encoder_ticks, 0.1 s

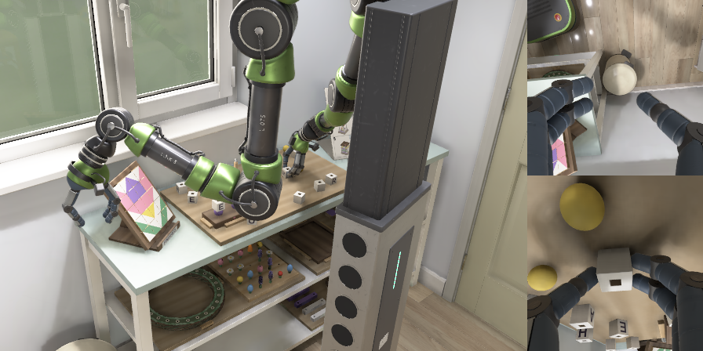R joints 43 20 37 56 -35 128, 497 -473 44, 16 34 -93, -91 42 0, 29, tips 0 -23 146, 12 23 147, -12 23 147. L joints 31 -5 124 -23 -85 -149, 386 450 338, 0 1 -100, 39 92 1, 43, tips 0 31 145, 12 -30 146, -12 -30 146. Torso joints 823. Base. Camera -581 1053 1075, 54 -68 -49, -78 -63 3
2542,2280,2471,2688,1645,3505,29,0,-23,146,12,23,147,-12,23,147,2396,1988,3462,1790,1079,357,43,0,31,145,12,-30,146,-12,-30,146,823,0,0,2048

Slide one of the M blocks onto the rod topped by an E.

2542,2271,2496,2671,1637,3526,11,0,-8,140,12,11,143,-12,10,143,2396,1988,3463,1790,1079,357,43,0,31,146,12,-29,147,-12,-29,147,823,0,0,2048
